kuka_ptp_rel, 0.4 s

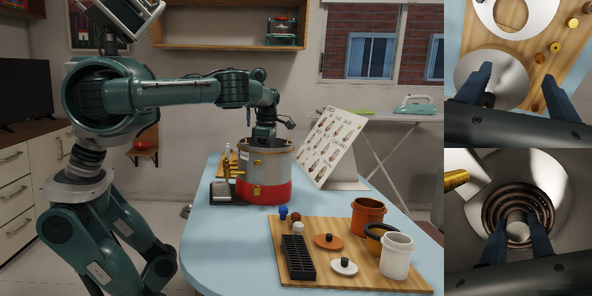R joints 95 6 -101 71 -82 81 -90, 509 14 126, 0 0 -100, -45 -90 0, 27. L joints 86 50 -75 70 84 -100 107, 551 370 190, 0 0 -100, -100 6 0, 66. Torso joints 339. Base. Camera 266 -1037 428, 9 97 -24, 100 -9 2

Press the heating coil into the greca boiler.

R: PTP_REL {A1 -1.98, A2 -0.30, A3 -1.03, A4 -0.66, A5 -1.31, A6 -1.77, A7 -0.19}
R: GRIP(16.8)
L: PTP_REL {A1 0.00, A2 -0.05, A3 -0.01, A4 -0.08, A5 -0.01, A6 0.00, A7 -0.03}
